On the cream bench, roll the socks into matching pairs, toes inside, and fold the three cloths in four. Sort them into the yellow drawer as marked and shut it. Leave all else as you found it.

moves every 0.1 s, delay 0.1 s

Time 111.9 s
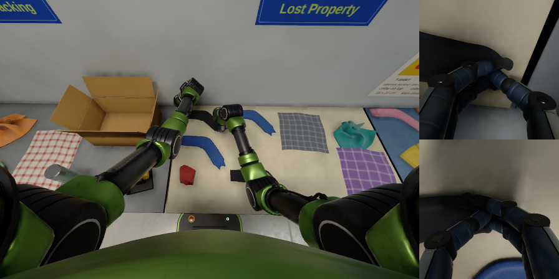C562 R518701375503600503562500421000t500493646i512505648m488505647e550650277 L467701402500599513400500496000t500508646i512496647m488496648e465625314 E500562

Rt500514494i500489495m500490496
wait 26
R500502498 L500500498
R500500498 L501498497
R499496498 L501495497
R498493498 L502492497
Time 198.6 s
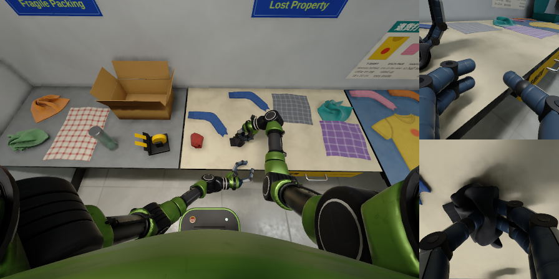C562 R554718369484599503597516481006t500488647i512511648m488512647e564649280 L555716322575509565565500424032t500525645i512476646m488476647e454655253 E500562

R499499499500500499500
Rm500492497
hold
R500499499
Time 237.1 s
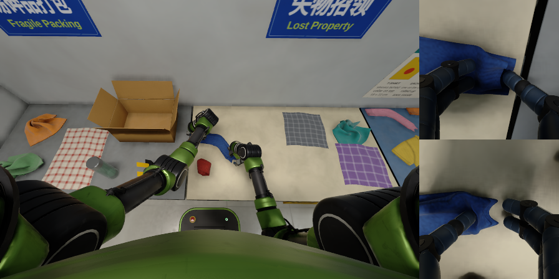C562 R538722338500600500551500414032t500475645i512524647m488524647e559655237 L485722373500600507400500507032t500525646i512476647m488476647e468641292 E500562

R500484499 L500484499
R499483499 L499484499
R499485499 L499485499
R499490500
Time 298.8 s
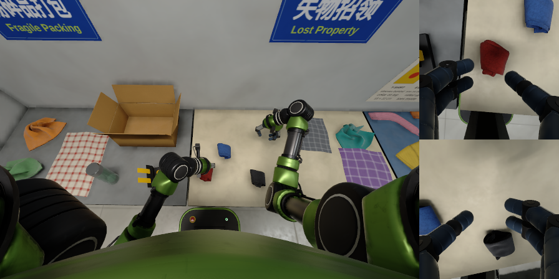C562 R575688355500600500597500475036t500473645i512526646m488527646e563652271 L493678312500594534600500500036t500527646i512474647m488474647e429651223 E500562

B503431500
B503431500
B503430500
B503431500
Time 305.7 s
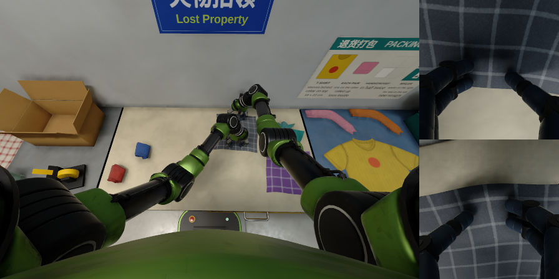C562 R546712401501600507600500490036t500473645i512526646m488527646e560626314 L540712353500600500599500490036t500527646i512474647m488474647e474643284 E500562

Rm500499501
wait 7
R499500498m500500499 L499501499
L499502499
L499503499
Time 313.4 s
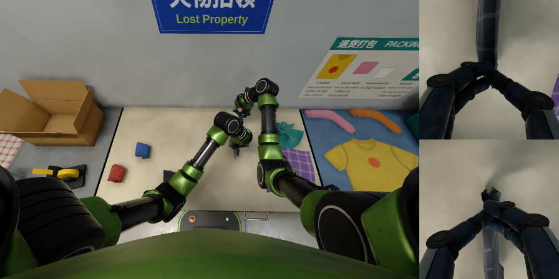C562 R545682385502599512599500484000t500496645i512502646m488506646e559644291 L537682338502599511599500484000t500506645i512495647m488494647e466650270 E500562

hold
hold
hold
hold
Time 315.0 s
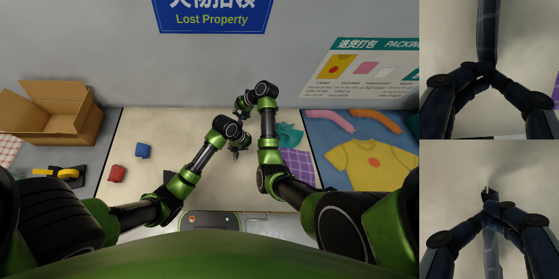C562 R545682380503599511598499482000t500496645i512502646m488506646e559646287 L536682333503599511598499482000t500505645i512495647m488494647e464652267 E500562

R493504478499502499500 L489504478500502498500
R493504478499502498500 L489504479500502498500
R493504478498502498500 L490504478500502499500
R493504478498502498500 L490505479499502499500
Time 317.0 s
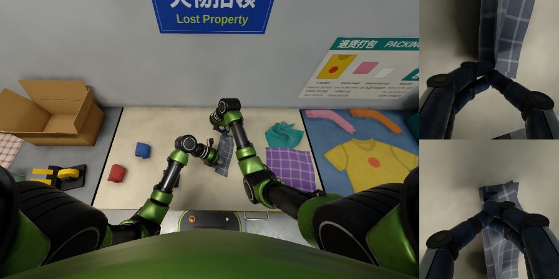C562 R521700368526597499594475477000t500497645i512502646m488506646e548648282 L509700322526597501594475477000t500505645i512495647m488494647e447655245 E500562

R482513504498501496500 L481513504498500495500
R481513504498500495500 L481514503498500495500
R481512504498500495500 L481513503498500495500
R481511504498500495500 L481512504498501495500
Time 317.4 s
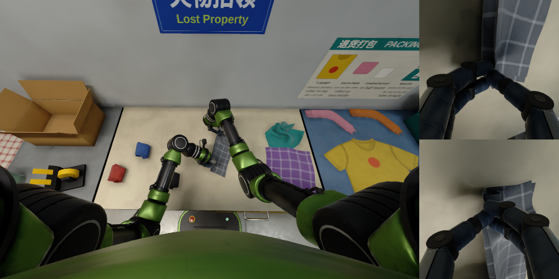C562 R515705370532595496592468477000t500497645i512502646m488506646e544645286 L503705323532595498592468478000t500505645i512495647m488494647e447655244 E500562

R481510504498501496500 L480511504498501496500
R480509504497501496500 L480509504497501496500
R480508504497501496500 L480508504498500496500
R482506504 L483506503498500497500
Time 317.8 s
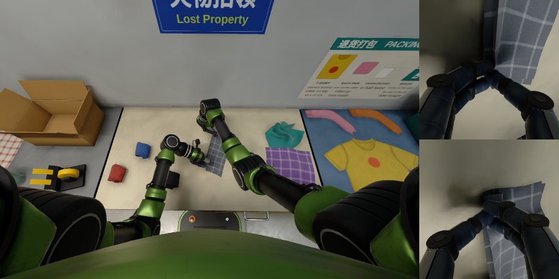C562 R508709372537593492590462478000t500497645i512502646m488506646e538641292 L496709325538592495590462478000t500505645i512495647m488494647e448655246 E500562

R487504503499501498500 L487505502499500498500
R492502501 L493502501
L497501500
R500500499500500500500
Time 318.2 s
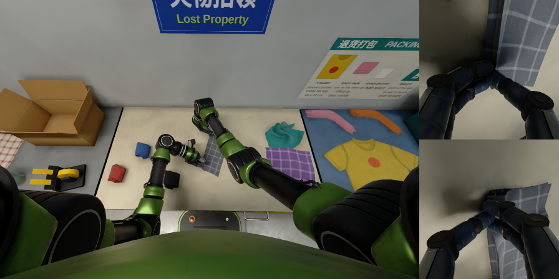C562 R504711373540591490589459478000t500498645i512502646m488504645e534636297 L492711326540591494589459479000t500505645i512495647m488494647e448655247 E500562

R501499499 L500500499500500500500
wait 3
R501499500 L501499499
R502500500
hold
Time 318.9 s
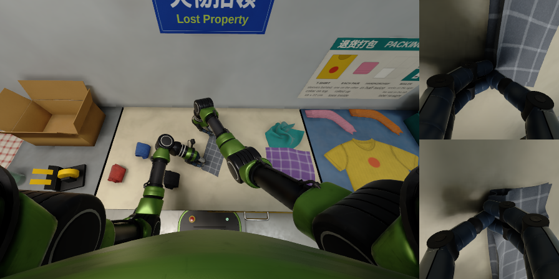C562 R503711373540591490589459478000t500498645i512502646m488504645e534636297 L492711326541591494589459479000t500505645i512495647m488494647e448655247 E500562

hold
hold
R499498499500500501500t500511494m500493497 L499499500500500501500i500511495m500510495
R498497499500500502500t500503497i500498498m500500499 L498498500500500502500t500495496i500504497m500503497
R497497500501500503500t500488500i500512500m500512501 L497497500501500503500t500510499i500490499m500490499
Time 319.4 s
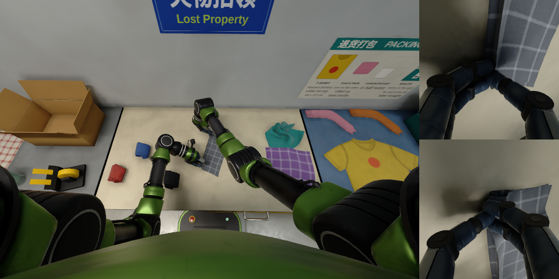C562 R504711373539591490589459478000t500498645i512502646m488504645e534636298 L492711326540591494589459479000t500505645i512495647m488494647e448655247 E500562

R498497500501500503500t500477501i500520500m500519501 L497497500501500503500t500520500i500484499m500482500
R498497500501500503500i500521501m500519502 L497498499501500504500t500522501i500479500m500480500
R498498500501500503500t500485501m500513501 L497498500t500515501i500485501m500487501
R497498500501500504500i500508500 L498498500501500503500
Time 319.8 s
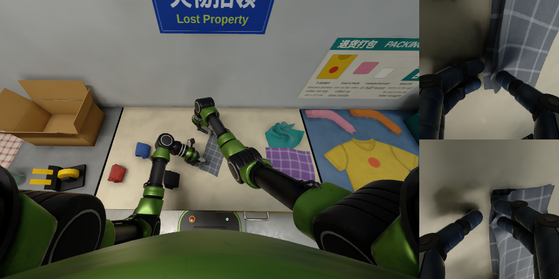C562 R502710373536593491590463477021t500480645i512518646m488519646e534637297 L490710326537593494590463478022t500521645i512483646m488480646e448655247 E500562

R497498500 L497497500501500503500t500501500
R497498499501500503500 L497498500501500504500
R497498499501500503500 L497498500
R497498499501500504500 L497498500501500503500
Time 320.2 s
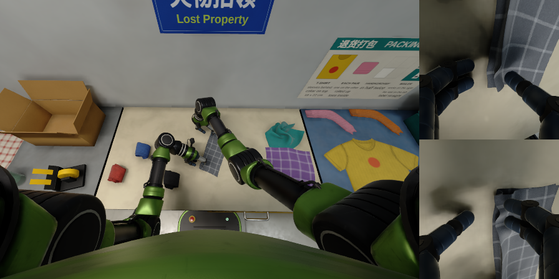C562 R501709374533594492591466477034t500474646i512525647m488525647e535637296 L489709326533594495592467478035t500527645i512475647m488475647e448655247 E500562

R497497500501500504500 L497498500501500503500
R498498500 L498498500501500504500
R498498500501500503500 L499498500500500504500
R499496500501500503500 L499496500501500503500
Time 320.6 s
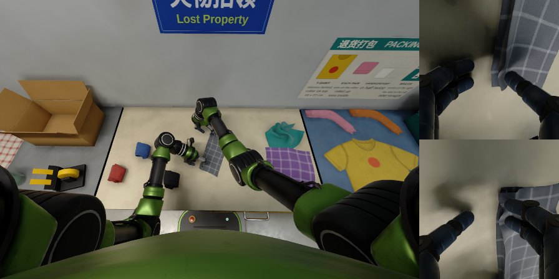C562 R500709374529596493593471477035t500474646i512526647m488525647e536638296 L488709327530595496593470478035t500527645i512475647m488475647e448655247 E500562

R498493500501500503500 L498493500501500503500
R498488500501500504500 L497488499502500503500
R497484499501500505500 L497484499503500504500
R497482499501500506500 L496482499504500505500
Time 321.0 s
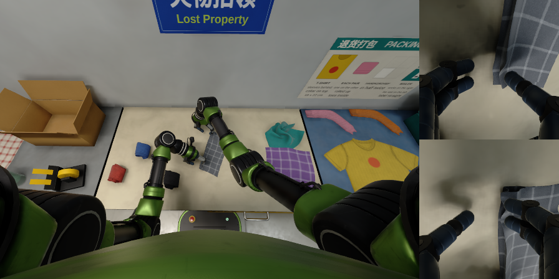C562 R499707374525597494594474476035t500474646i512526647m488525647e537639295 L487707327526597497594474478035t500527645i512475647m488475647e448655246 E500562

R496482500501500505500 L496482500504500505500
R496482501501500505500 L496482500503499505500
R496482500501500505500 L496483500503499505500
R497484500501500505500 L497485500503500504500
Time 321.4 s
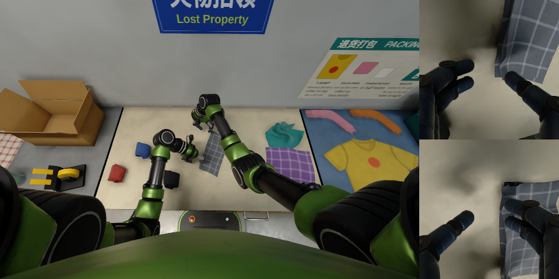C562 R497701375519598496595481476035t500474646i512526647m488525647e538640294 L485701327520598502595481477035t500527645i512475647m488475647e448655245 E500562

R497488499501500504500 L497488500502500504500
R499493499
hold
hold
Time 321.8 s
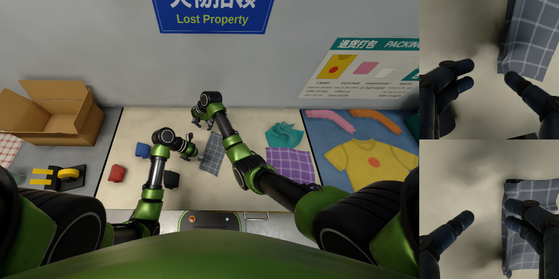C562 R496696375514599497596486476035t500474646i512526647m488525647e539641293 L484696328516599505596486477035t500527645i512475647m488475647e448655244 E500562

hold
L501499499
R500499499
R500495499e500495502 L501495499e500496501
R500487499e500487502 L500487499e500488501
R500478499e500479501 L500478499e500480501
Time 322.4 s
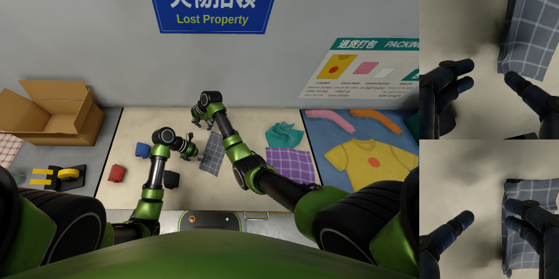C562 R496696375514599497596486476035t500474646i512526647m488525647e539641293 L484696328515599504596486477035t500527645i512475647m488475647e448655244 E500562

R500471499e500474501 L500471499e500475501
R501469499e500473501 L501469499e500474501
R501470499e500473502 L501470499e500474502
R501472499e500473501 L501473499e500474501
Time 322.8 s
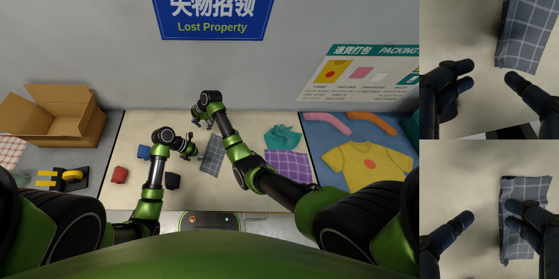C562 R496695375514599497596486476035t500474646i512526647m488525647e539641293 L484695328515599505596486477035t500527645i512475647m488475647e448655244 E500562

R500472499e500473501 L500473499e500474501
R500473499e500473501 L500474499e500474501
R500477499e500473501 L500477499e500474500
R500485499e500478501 L500485499e500479500
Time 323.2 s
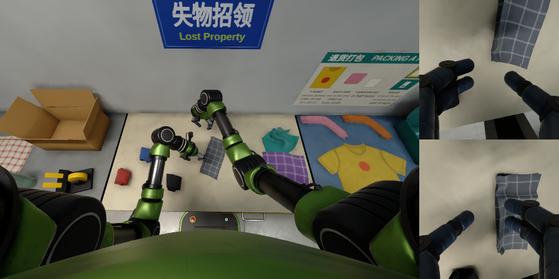C562 R496695375514599497596486476035t500474646i512526647m488525647e539641293 L484695328515599504596486477035t500527645i512475647m488475647e448655244 E500562

hold
R501498499
hold
L501499499
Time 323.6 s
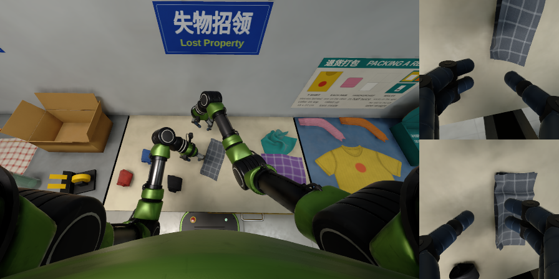C562 R496697375514599497596486476035t500474646i512526647m488525647e539641293 L484697328515599504596486477035t500527645i512475647m488475647e448655244 E500562

hold
hold
B498497500
B494490500
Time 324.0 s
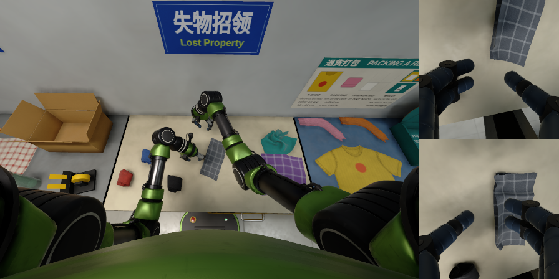C562 R496696375514599497596486476035t500474646i512526647m488525647e539641293 L484696328515599504596486477035t500527645i512475647m488475647e448655244 E500562

B489479500
B484469500
B479460500
B475453500
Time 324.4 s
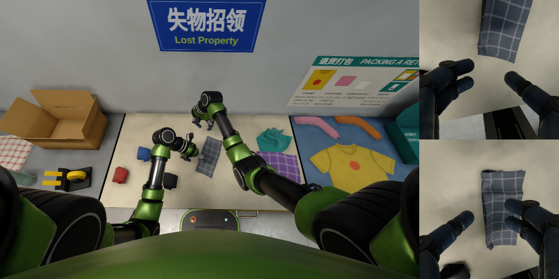C562 R498697374514599497596485476035t500474646i512526647m488525647e539641292 L485696327516599504596486477035t500527645i512475647m488475647e448655244 E500562

B472447500
B471443499
B470442499
B470442500
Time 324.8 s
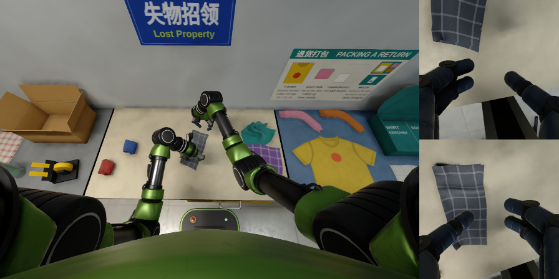C562 R496696375514599497596486476035t500474646i512526647m488525647e536641294 L484696328515599505596486477035t500527645i512475647m488475647e445655246 E500562

B471444500
B473448500
B476455500
B480462500
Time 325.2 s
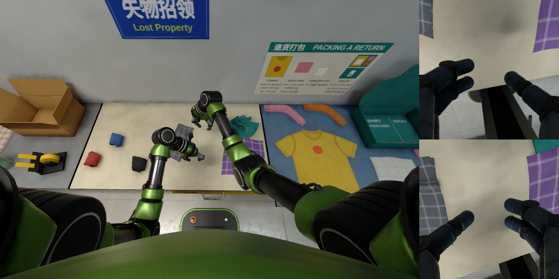C562 R495696375513599497596486476035t500474646i512526647m488525647e535641295 L483696328515599505596486477035t500527645i512475647m488475647e444655246 E500562

B484471499
B490481500
B496491500
hold
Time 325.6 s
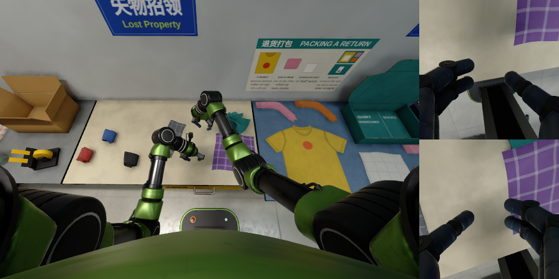C562 R495696376513599497596486476035t500474646i512526647m488525647e536641294 L483696328515599505596487477035t500527645i512475647m488475647e445655246 E500562

hold
hold
hold
hold
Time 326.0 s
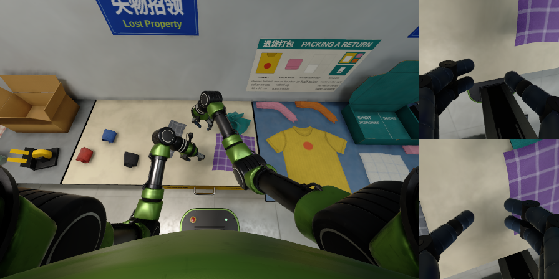C562 R496696375514599497596486476035t500474646i512526647m488525647e540641292 L484696327516599504596486477035t500527645i512475647m488475647e449655244 E500562

hold
hold
hold
hold
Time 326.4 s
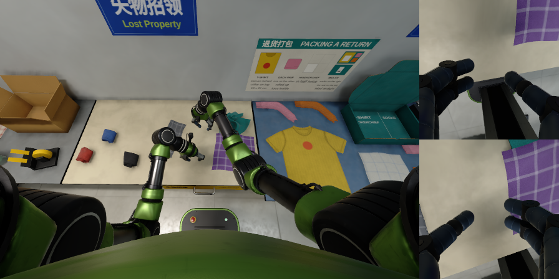C562 R496696375514599497596486476035t500474646i512526647m488525647e538641293 L484696328515599504596486477035t500527645i512475647m488475647e447655244 E500562

hold
hold
hold
R505501499t500505500i500495500m500494500 L497501503500496500500t500496500i500505500m500505500
R509502500501499501500 L493503508499492500500
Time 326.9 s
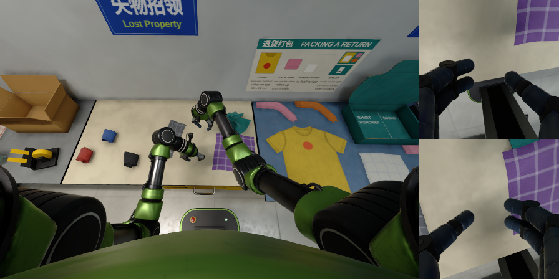C562 R496696375514599497596486476035t500474646i512526647m488525647e539641293 L484696328515599504596486477035t500527645i512475647m488475647e448655244 E500562

R515505500t500505500i500495500 L487505515499487501500t500496500i500505500m500505500
R520507500501498502500i500499500 L483507520498483501500t500500501i500501500m500501500
R523508500501498502500t500506498i500496499m500495499 L481508523498481502500t500496499i500503499m500503499
R524508500501498502500t500502499i500498499m500498499 L480508524498480502500t500497500i500502500m500501500
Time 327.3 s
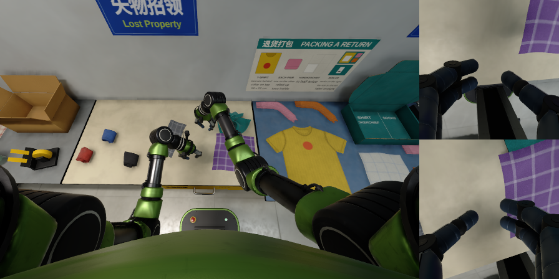C562 R500698375513599498596487477024t500479646i512521647m488520647e541642292 L480698332514599505599486490026t500523645i512479647m488480647e448655246 E500562

R524508500501498501500t500500501i500498500m500500499 L480508524499479502500t500496499i500503499m500504499
R524508500502498501500t500498501m500502500 L480508523499479501500t500492497i500506498m500507498
R524508500502498502500i500500501 L480508523499479501500t500498500i500501500m500502500
R524508500502498502500 L480507523499479502500t500502501i500499501m500498501
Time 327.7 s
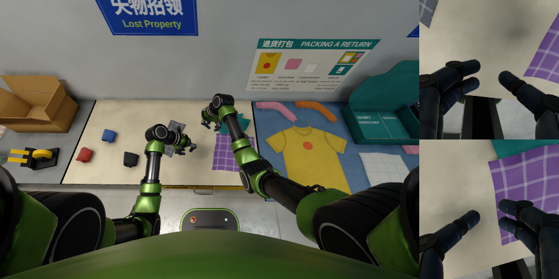C562 R509701376511599499597489480021t500480646i512519646m488518646e545644289 L473701341511599505598488516019t500518644i512482646m488483646e448655249 E500562

R524508501501498502500 L480507524498480502500
R523508500501498502500 L480508524498480502500i500498501
R524509500501498502500 L480508524499479501500
R524508500 L480508523499479501500
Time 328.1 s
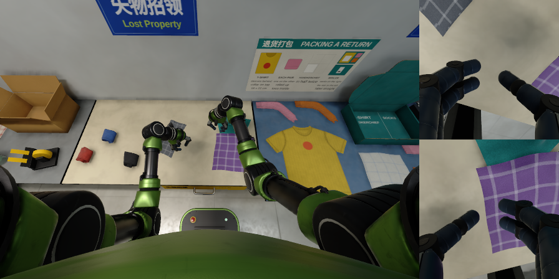C562 R517704376508600501598492482022t500480646i512519647m488519646e549645288 L465704350508600505591490540021t500520645i512482647m488482647e448655254 E500562

R524508500501498501500 L480508523499479502500
R523508500502498501500 L480508524498480502500
R523508500502498502500 L480508524498480502500
R523509500501498502500 L480508524499480502500
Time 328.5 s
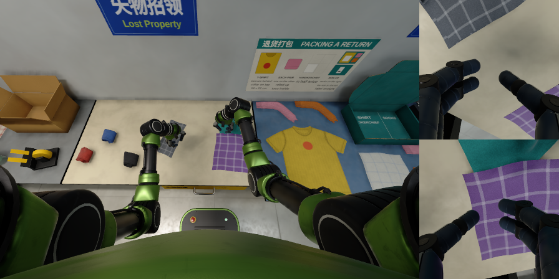C562 R525707376506600503599494484022t500480646i512519647m488519646e552646286 L458708359506600504578493562022t500520645i512481647m488481647e447655259 E500562

R523508500501498502500 L480508523499479502500
R522508500501498502500 L480508523499479501500
R521508500501498501500 L482508522499479501500
R520508500502498501500 L483510521498480502500
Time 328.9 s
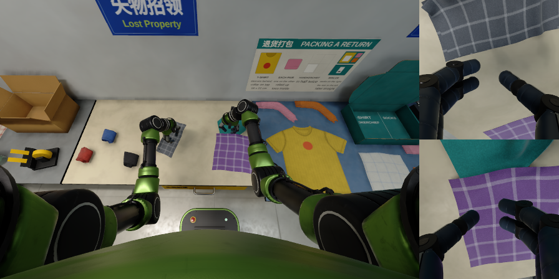C562 R533711377503600505599497486022t500480646i512519647m488519646e555647286 L451711367503600503560496580022t500520645i512481647m488481647e446653265 E500562

R521511500502498501500 L483516522498481502500
R523515500501498502500 L483521523499482502500
R521515501 L486523521499485501500
R515512501501499501500 L490520516500488501500
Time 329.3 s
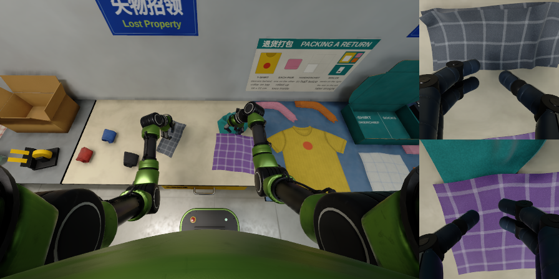C562 R540715377502600506599499489022t500480646i512519647m488519646e558647286 L445716375501600501540499592022t500520645i512481647m488481647e445652273 E500562

R508507499 L494512509500493501500
hold
L500500500
hold
